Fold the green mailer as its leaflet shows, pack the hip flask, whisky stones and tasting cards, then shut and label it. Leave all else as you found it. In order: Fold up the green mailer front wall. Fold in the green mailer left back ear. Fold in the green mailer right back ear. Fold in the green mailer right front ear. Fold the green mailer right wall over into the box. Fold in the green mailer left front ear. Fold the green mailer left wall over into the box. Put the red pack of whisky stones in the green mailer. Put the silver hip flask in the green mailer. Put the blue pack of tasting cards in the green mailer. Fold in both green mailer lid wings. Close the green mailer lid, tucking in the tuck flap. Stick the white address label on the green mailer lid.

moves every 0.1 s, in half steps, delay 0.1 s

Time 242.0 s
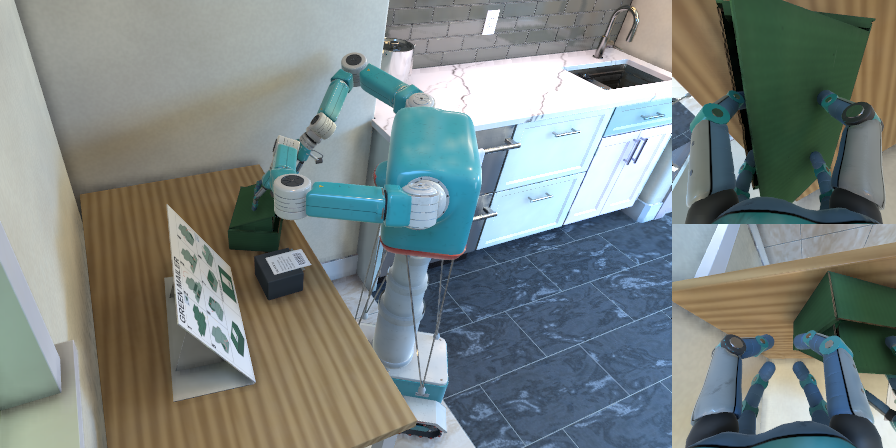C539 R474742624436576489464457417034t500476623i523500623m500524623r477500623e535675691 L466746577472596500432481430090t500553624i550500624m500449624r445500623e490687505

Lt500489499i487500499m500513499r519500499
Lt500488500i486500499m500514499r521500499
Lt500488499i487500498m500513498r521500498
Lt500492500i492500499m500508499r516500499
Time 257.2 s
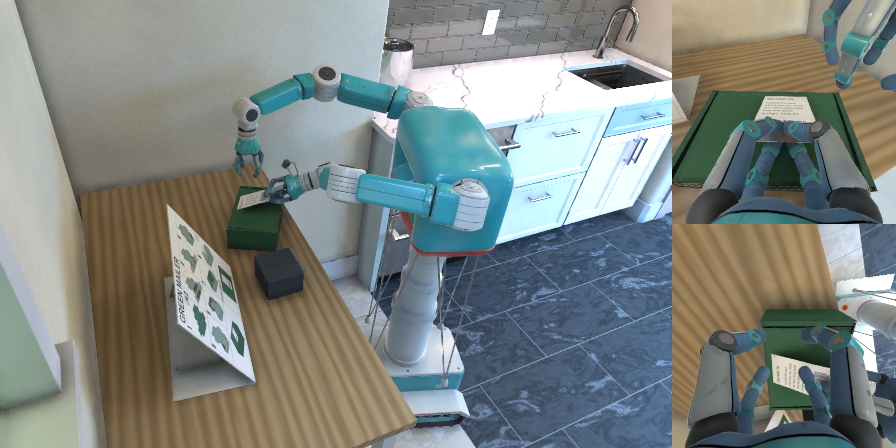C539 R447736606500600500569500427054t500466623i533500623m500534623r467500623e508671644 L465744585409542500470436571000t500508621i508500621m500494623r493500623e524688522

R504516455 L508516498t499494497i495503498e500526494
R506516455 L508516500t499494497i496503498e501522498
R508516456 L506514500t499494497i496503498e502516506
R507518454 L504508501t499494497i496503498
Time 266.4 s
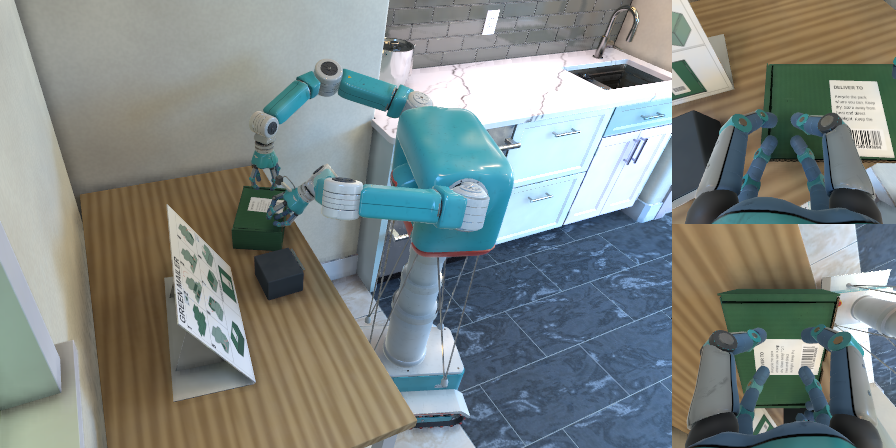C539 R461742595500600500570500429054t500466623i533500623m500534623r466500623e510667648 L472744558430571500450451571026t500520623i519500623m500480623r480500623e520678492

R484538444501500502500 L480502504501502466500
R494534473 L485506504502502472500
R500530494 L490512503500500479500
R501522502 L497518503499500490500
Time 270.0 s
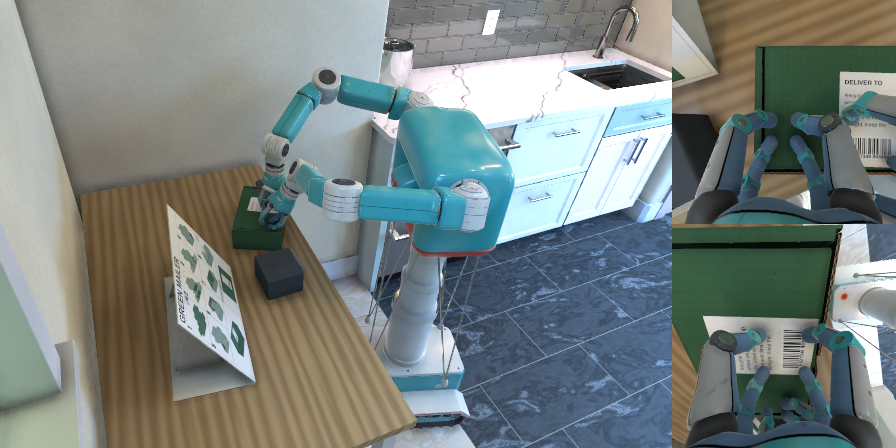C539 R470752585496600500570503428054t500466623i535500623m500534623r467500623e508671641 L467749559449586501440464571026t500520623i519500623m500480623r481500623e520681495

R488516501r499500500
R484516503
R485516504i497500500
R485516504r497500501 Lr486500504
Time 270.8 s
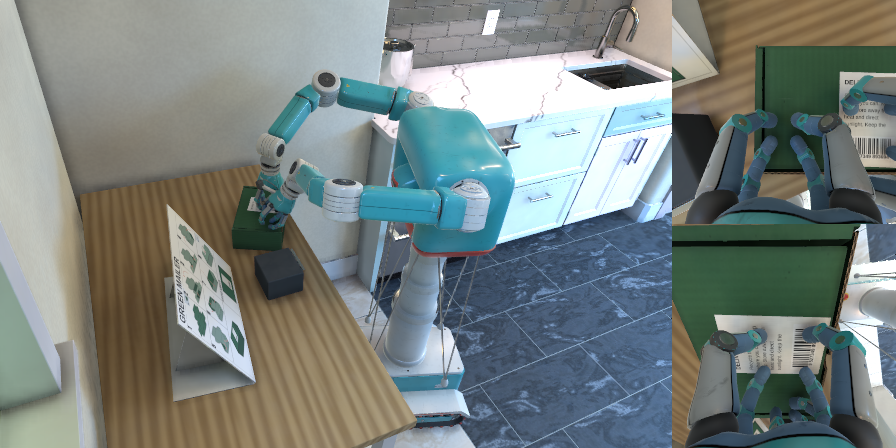C539 R466752585497600501570503428055t500467623i535500623m500535623r467500623e507673639 L467749559449586501440464571026t500520623i519500623m500480623r480500623e520681495

Rm500497500r496500501
Ri495500500
R495510504t500492500i503500501m500504500r488500501 L502504499t500507500i507500500m500479503r479500503
R497490503t500481500i513500501m500515500r477500500 L502486499t500515500i516500500m500469501r468500501
R500468506t500479500i523500500m500524500r469500498 L503466497t500521500i522500500m500460497r459500497
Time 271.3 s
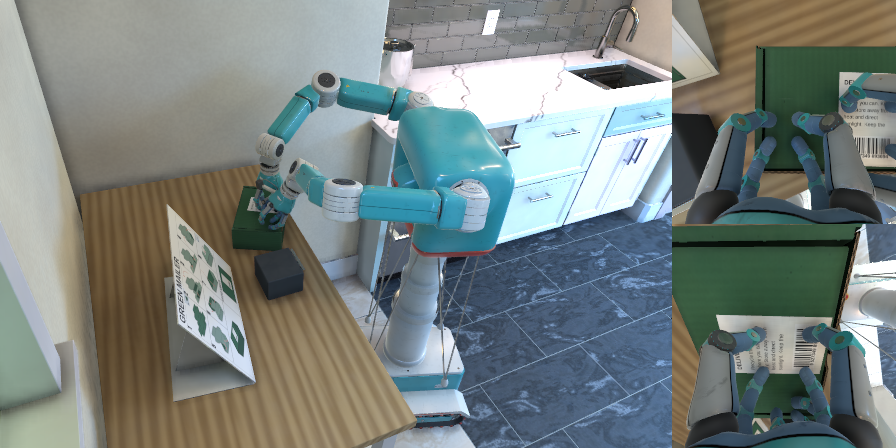C539 R466752585497600501569503428067t500459623i538500624m500539623r459500624e507672639 L467748559450586501440464571043t500526623i525500623m500470625r470500625e520680495

R506446513t500486500i519500499m500518500r477500498 L508450491i517500500m500466495r465500495
R513440530i510500498m500508499r494500499e513458536 L519442480m500476494r491500497
R516448556t500499500i502500499r504500501e516460556 L537444464m500505500r510500500
R520460575499500498500e521466571 L550452450m500517502r517500502
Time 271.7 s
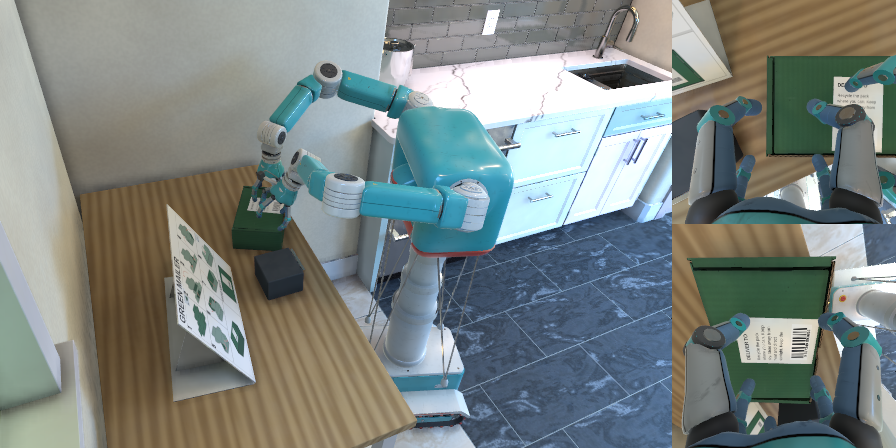C539 R467742590496600501569503428097t500445623i555500623m500555623r440500622e509666644 L470739556450586501440464572089t500541623i541500623m500438620r443500622e520675491

R521462586r504500501e527470578 L556456442m500518503
R523464585501500498500e530476575 L556458442m500512501
R523466585501500496500e533480572 L558458441
R521464586r501500500e537480570 L548462451
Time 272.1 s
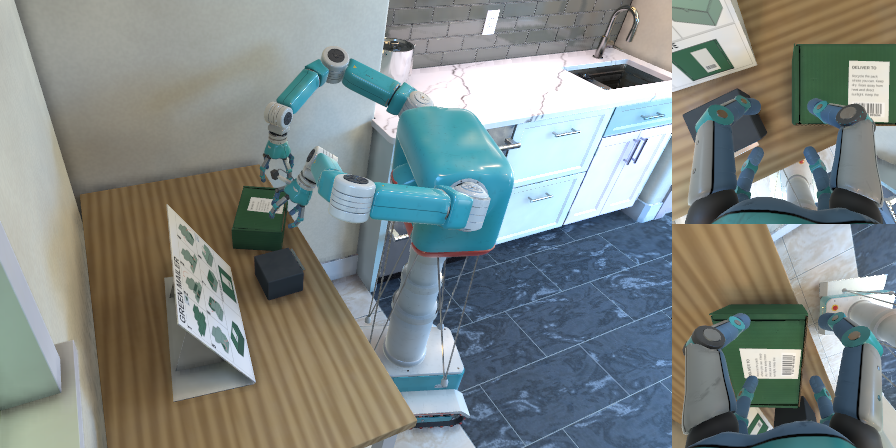C539 R472734608498600501569502428096t500446623i555500623m500555623r444500623e515660660 L481730544450586501440464572072t500542623i541500623m500457623r457500623e524666477

R521464586e543480569 L528480473
R519470574499498498500
R512484540
hold
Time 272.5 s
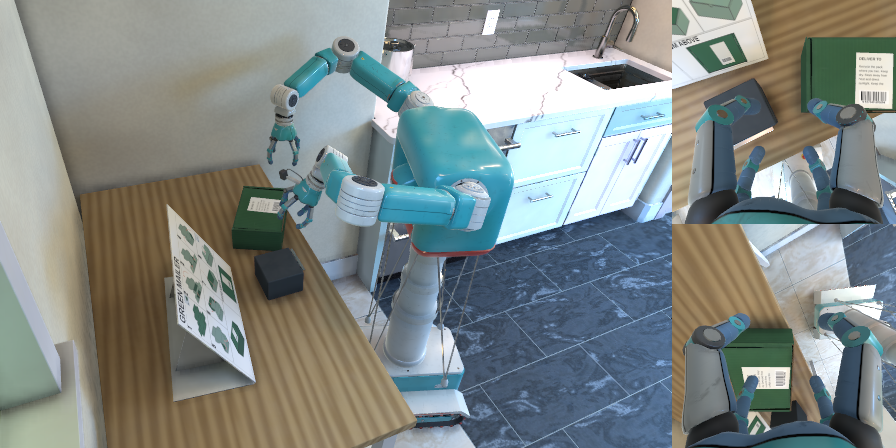C539 R476728624499600500570500429096t500445623i555500623m500555623r445500623e524656675 L486726539450586501440464572070t500542623i541500623m500458623r458500623e528663470

hold
R500498500
hold
hold
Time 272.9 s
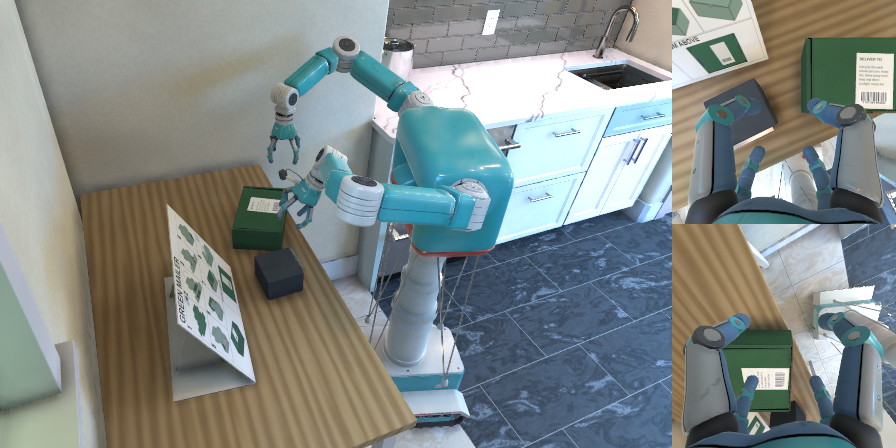C539 R476728624500600500570500429096t500445623i555500623m500555623r445500623e524656675 L486726539450586501440465572070t500542623i541500623m500458623r458500623e528662470

R500498500 L504496501
hold
L504496501
hold
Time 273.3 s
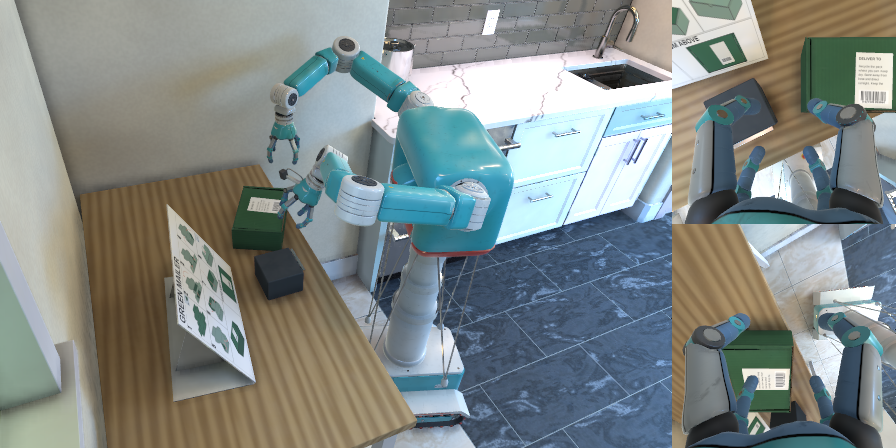C539 R475728624500600500570500429096t500445623i555500623m500555623r445500623e524656675 L487726539450587501440465572070t500542623i541500623m500458623r458500623e528662470

hold
hold
hold
hold
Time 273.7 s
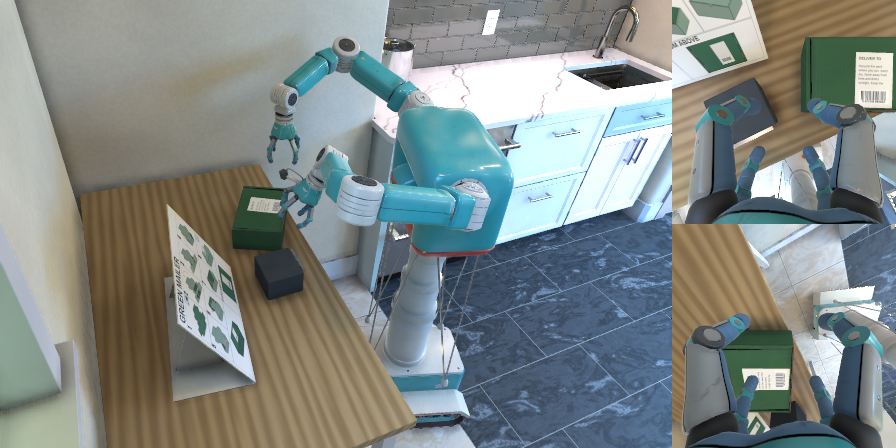C539 R475728624500600500570500429096t500445623i555500623m500555623r445500623e524656675 L487726539450586501440465572070t500542623i541500623m500458623r458500623e528662470

hold
hold
hold
hold
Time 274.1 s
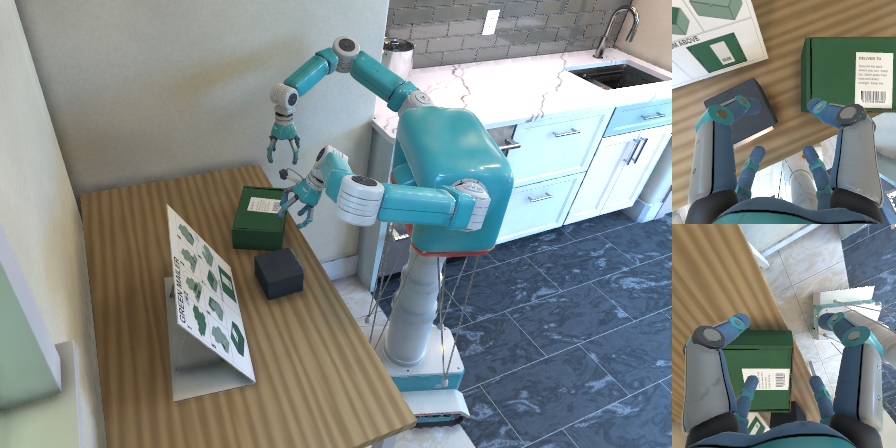C539 R475728624500600500570500429096t500445623i555500623m500555623r445500623e524656675 L487726539450586501440465572070t500542623i541500623m500458623r458500623e528662470

done
